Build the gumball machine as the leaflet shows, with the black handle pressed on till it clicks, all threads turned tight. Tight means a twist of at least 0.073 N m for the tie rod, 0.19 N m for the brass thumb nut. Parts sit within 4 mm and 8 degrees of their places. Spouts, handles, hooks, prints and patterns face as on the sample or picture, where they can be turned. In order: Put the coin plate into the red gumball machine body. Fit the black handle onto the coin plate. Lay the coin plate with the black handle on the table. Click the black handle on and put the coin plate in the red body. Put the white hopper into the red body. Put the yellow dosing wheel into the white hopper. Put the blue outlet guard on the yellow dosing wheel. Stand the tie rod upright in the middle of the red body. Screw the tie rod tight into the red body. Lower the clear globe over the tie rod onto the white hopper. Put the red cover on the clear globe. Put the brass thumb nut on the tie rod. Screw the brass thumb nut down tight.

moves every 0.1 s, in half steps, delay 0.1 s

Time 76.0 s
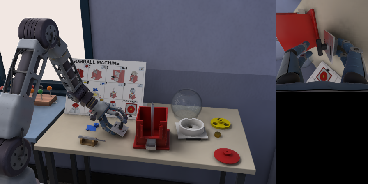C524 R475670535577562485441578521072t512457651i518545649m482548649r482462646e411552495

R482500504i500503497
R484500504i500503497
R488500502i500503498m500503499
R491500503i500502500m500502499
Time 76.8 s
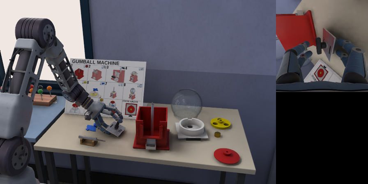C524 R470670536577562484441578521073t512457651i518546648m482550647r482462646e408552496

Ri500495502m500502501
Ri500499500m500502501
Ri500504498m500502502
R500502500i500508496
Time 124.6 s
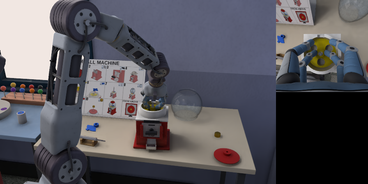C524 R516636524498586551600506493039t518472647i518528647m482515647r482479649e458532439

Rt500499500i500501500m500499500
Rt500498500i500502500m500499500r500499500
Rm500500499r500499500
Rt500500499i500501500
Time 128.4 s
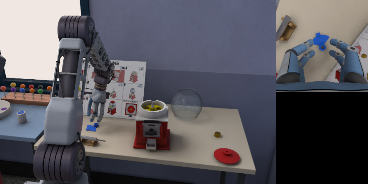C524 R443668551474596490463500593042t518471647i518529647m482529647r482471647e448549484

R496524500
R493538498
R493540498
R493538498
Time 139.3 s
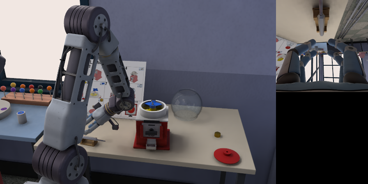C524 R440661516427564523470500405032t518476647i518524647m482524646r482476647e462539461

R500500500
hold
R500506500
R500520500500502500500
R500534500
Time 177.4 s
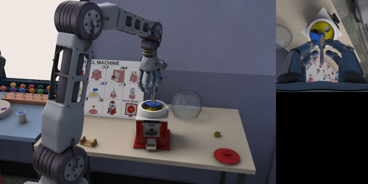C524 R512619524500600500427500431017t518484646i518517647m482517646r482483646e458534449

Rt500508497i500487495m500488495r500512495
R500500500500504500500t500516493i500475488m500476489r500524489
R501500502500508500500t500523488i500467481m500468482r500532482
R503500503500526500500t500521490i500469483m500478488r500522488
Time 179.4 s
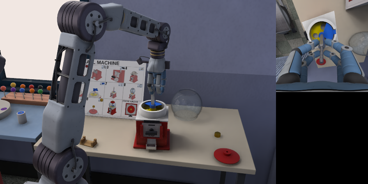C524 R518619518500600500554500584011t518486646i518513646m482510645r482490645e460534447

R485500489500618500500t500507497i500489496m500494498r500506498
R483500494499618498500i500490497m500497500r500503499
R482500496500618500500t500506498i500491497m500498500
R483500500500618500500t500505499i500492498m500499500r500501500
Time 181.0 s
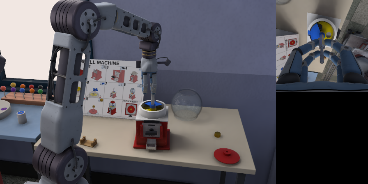C524 R510620520500600500509500400011t519486647i518513646m482511646r482488646e456533446

R500500500500500500500t500504498i500494498m500497498r500503499
R500500500500502500500i500493498m500496498r500504499
R500500500500504500500t500504499
R500500500500504500500t500505498i500492497m500497499r500503499
R500500500500504500500
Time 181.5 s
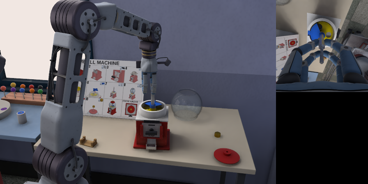C524 R510620520500600500507500400010t519487646i518513646m482507644r482492645e456533446

R501500502500506500500i500493498m500499500
R501500502500516500500t500504499i500494498r500500499
R500500504500528500500m500501500r500499500
R501500508500546500500
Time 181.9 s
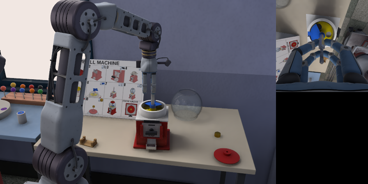C524 R510619521500600500496500400010t519486647i518513646m482507644r482492644e457533447

R502500510500558500500i500495498m500501500
R503500507500554500500
R502500506500540500500i500494498
R501500504500522500500
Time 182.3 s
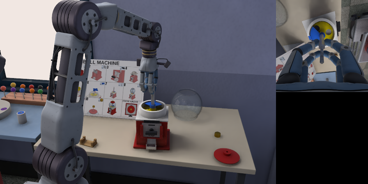C524 R510619522500600500464500407010t518487647i518513647m482508644r482492644e457533448

hold
R500500500
hold
Rt500503499i500495498
Rt500501500i500498500
R500500500500498500500t500499500i500501500
R500500500500496500500m500501500r500499500
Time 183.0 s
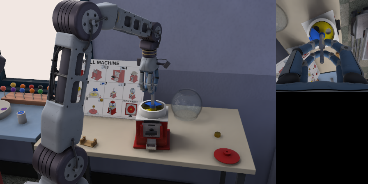C524 R510619522500600500458500409011t518487647i518513647m482508644r482492644e457534448

R500502500500496500500t500499500i500501500m500502500r500498500
R499502498500496500500t500499500i500501500m500502500
R499500498500494500500t500497500i500503500m500504500r500496500
R499500496500476500500t500496500i500505500m500506501r500494501
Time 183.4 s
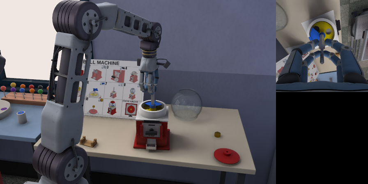C524 R510620522500600500461500408014t518485647i518515647m482510644r482490644e457534448

R498500494500454500500i500504500m500507502r500493502
R498500488500426500500m500506502
R501500485500404500500m500504501r500496501
R503500484500394500500m500503501
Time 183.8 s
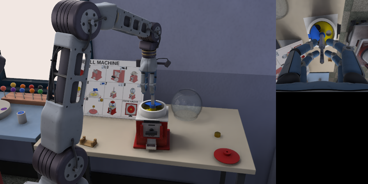C524 R510620521500600500490500401021t518482647i518519647m482516646r482484646e457533447

R505500485500390500500
R507498485500390500500
R510500488500390500500
R513500489500390500500
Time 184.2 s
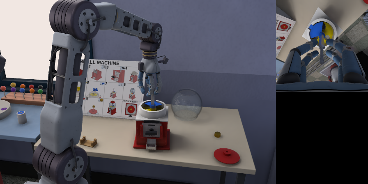C524 R511619517500600500568500427022t518481647i518519647m482518647r482482646e456533445

R514502493500390500500
R517500494500390500500
R516500498500390500500
R518500502500390500500
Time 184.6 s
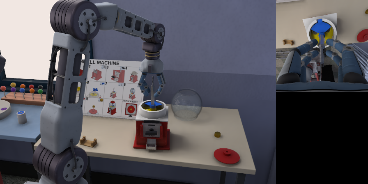C524 R514620516500600500599500485022t518481647i518519647m482519647r482482646e457533445

R517500506498390501500
R515500507498390501500
R512500510501394502500
R508500510501412502500
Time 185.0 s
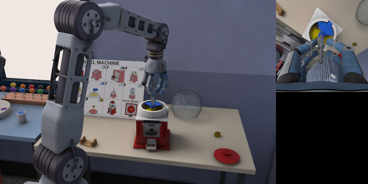C524 R517620517500600500581500559022t518481647i518519647m482519647r482482646e459534446

R505500509500436500500
R501500504500464500500
R501500502500486500500
hold
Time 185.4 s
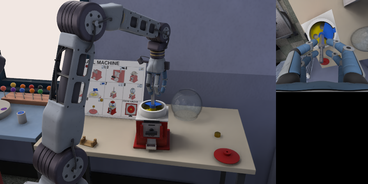C524 R519620518500600500544500590022t518481647i518519647m482519647r482482646e460534448

R500500500
Rt500503500i500497500m500498500r500501501
R500500500500502500500t500504500i500495500m500496500r500504501
Rt500509497i500487496m500487496r500512496
R500500500500504500500t500502500i500498500m500498500r500502500
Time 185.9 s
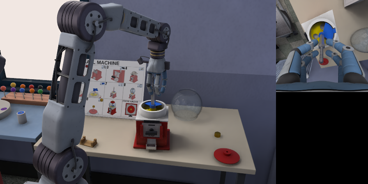C524 R519620519500600500544500590015t518485647i518516647m482516647r482483647e460534448

R499500498500504500500i500500501m500500501r500501500
R499500498500504500500i500501501m500504502r500497502
R499500498500506500500
R499500498500522500500
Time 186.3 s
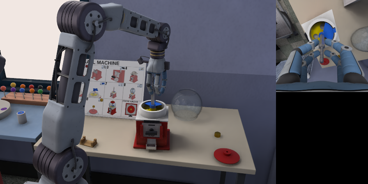C524 R519620518500600500546500589013t518486647i518515647m482514647r482486647e460534448

R496500495500544500500
R493500492500570500500
R490500491500590500500
R486500492499602498500
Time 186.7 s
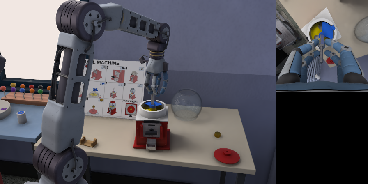C524 R518620517500600500575500566013t518485647i518515647m482514647r482486647e459534446

R485500495499604498500t500501499i500499499
R484500497500604500500
R485500499500604500500
R484500502500606500500
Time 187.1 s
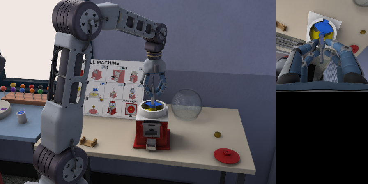C524 R515620516500600500600500509014t518485647i518515647m482514647r482486647e458533445

R485500506500606500500
R486500507500604500500t500502500
R487500511499604498500
R490500512499604498500
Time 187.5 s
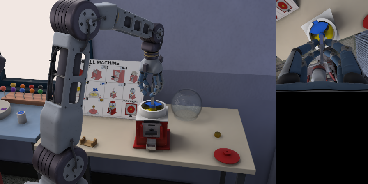C524 R512620517500600500580500439014t518485647i518515647m482514647r482486647e456533445

R494500513500602500500t500502499i500498500
R496500512500584500500
R497500510500562500500i500499500
R500500504500534500500
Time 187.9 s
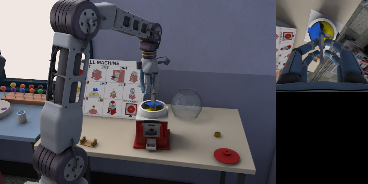C524 R510620519500600500524500403012t518486647i518514647m482514647r482486647e456533446

hold
hold
R500500500
Rt501501500m500498500r500501500
R500500500500502500500t500507498i500490496m500489496r500510496
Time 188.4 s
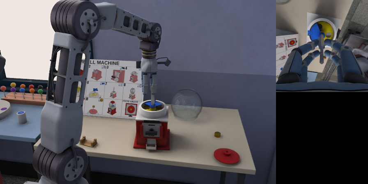C524 R510620520500600500509500400012t518486646i518514647m482514647r482486647e456533446

Rt500513494i500481491m500481491r500519491
R500500500500504500500t500516493i500477489m500478489r500522489
Rt500513494i500482492m500488494r500513494
R501498502500504500500t500511495i500483493m500490496r500510496
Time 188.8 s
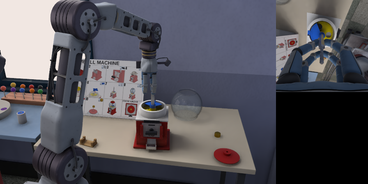C524 R510620520500600500507500400008t518487646i518512646m482505643r482494643e456533446

R501498502500506500500t500510496i500485495m500492497r500509497
R501500502500516500500t500509496i500486495m500493497r500507497
R500500504499528498500t500508497i500488495m500494498r500506498
R501500508499546498500t500506498i500491497m500497499r500503499
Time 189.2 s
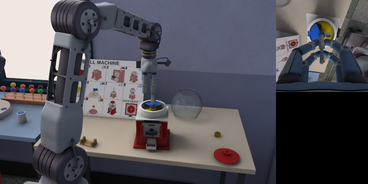C524 R510620520500600500499500400009t518487646i518512646m482506644r482494644e457533447

R502500510500558500500t500505499i500493498m500499500r500501500
R503500507500554500500t500504499i500495498m500501500r500499500
R502500506500540500500t500503498i500496498m500501500r500498500
R501500504500522500500t500502499i500497499m500502501r500498501
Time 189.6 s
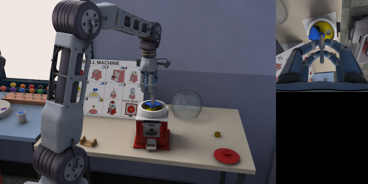C524 R510620522500600500464500407010t518487647i518513647m482507645r482493645e457534448

Rm500502501r500498501
Rt500503499i500495498m500501500r500500501
Rm500499499r500501499
Rt500502499i500496499m500499500r500501500
Rt500501500i500499500r500499500
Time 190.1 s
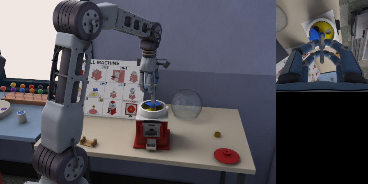C524 R510620522500600500458500409011t518486647i518513647m482508645r482492645e457534448

R500500500500498500500t500499500i500501500m500501500
R500500500500496500500m500502500
R500500500500496500500t500499500i500501500r500498500
R499500498500496500500t500498500i500501500m500503501r500498500
R499500498500494500500t500497500i500503500m500504500r500496500
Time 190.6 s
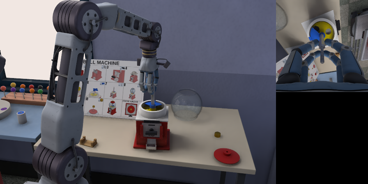C524 R510620522500600500461500408014t518485647i518515647m482510645r482490646e457534448

R499500496500476500500t500496500i500505500m500507501r500493501
R500500494500454500500i500504500m500507501r500493501
R498500488500426500500
R499502485500406500500
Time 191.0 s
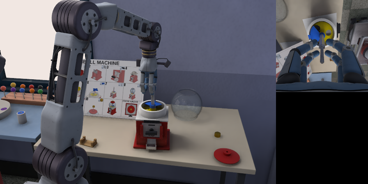C524 R510620521500600500490500401022t518481647i518519647m482517646r482483646e457533447

R502500482500394500500m500502500r500498500
R506500483501390502500
R508498486501390502500
R510500488500390500500
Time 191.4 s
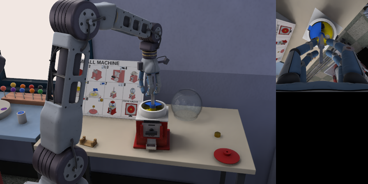C524 R511620518500600500561500420022t518481647i518519647m482519646r482481646e456533445

R513500489500390500500
R516500492500390500500
R516502496501390502500
R516500498500390500500
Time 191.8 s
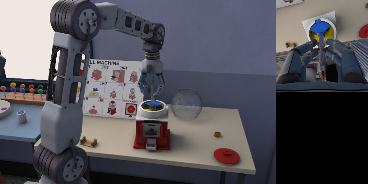C524 R514620516500600500599500485022t518481647i518519647m482519646r482481646e457533445

R516500503500390500500
R517500504500390500500
R515500507500390500500
R512500510500394500500
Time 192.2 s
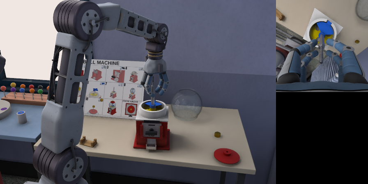C524 R517620517500600500581500558022t518481647i518519647m482519646r482481646e459533446

R509500512500412500500
R505500509500434500500
R503500503500464500500
hold
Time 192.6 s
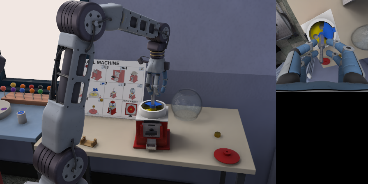C524 R519620518500600500545500589022t518481647i518519647m482519646r482481646e460534448

R500500500500498500500
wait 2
R500500500500502500500t500502500i500497500m500499500r500501500
Rt500505500i500495500m500495500r500505500
R500500500500504500500t500508497i500488495m500489496r500511496
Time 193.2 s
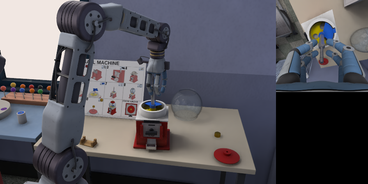C524 R519620518500600500544500590022t518481647i518519647m482519646r482481646e460534448

Rt500501500i500498500m500499500r500501500
R499500498500504500500t501500500i500500501m500500501r500500501
R499500498500506500500t500507498i500491497m500493498r500507498
R499500496500522500500t500516493i500478489m500479490r500521490
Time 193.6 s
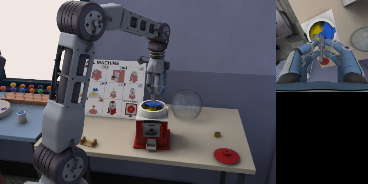C524 R519620518500600500547500588014t518485646i518515647m482514646r482486646e460534448

R496500495500544500500t500519491i500472485m500474486r500526486
R493500492500572500500t500514494i500480490m500487494r500513494
R490500491500592500500t500511496i500484493m500492497r500508497
R486498492500600500500t500509497i500487495m500495499r500505499
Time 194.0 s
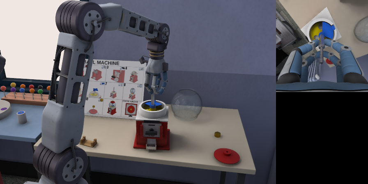C524 R518620517500600500575500566008t518488646i518512646m482505643r482494643e459534446

R485500495500604500500t500507498i500490497m500498500r500502500
R484500497500604500500t500505498i500493498m500500501r500499500
R485500499500604500500t500503499i500495499m500502501r500498501
R484500502500604500500i500496499m500503501r500497501
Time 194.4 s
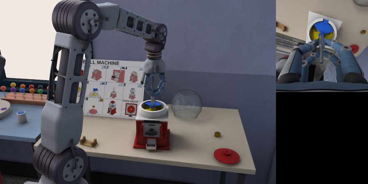C524 R514620516500600500600500499010t518487646i518513646m482507644r482493644e457533445

R485500506500606500500t500502499i500497499m500504501r500497501
R486502509500604500500i500498499m500504501r500496501
R489502511500604500500t500501499
R490502512499604498500i500498499m500502501r500497501
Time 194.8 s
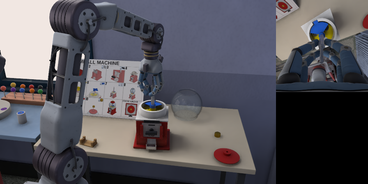C524 R511620517500600500574500433011t518486646i518514647m482511645r482489645e456533445

R492500514499602498500t501501500i500499500m500502501
R496500512500584500500t501505499i499495498m500498499r500502499
R499500509500562500500t501508497i499490496m500493497r500507497
R500500504500534500500t500507498i499491497m500494498r500506498
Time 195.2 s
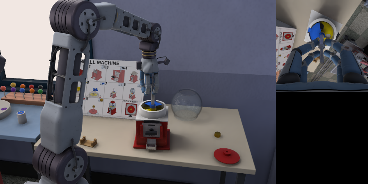C524 R510620519500600500524500403013t518486647i518514647m482512646r482488646e456533446

R499500503500514500500t500505498i499494498m500498499r500502500
Rt500503499i499496499m500502501r500498501
Rt500502499i499497499m500503501r500497501
Rt500503499i499495499m500502501r500499501
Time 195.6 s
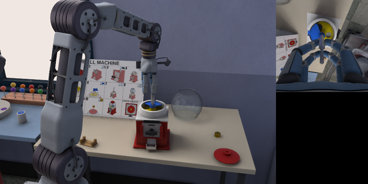C524 R510620520500600500508500400011t518487646i518514646m482508644r482491644e456533446

Rt500507497i499489496m500495498r500505498
R500500500500502500500t500512494i499482492m500488494r500513494
R500500500500504500500t500514494i499480491m500485493r500515493
R500500500500504500500i499481492m500489495r500511495
R500500500500504500500i499481492
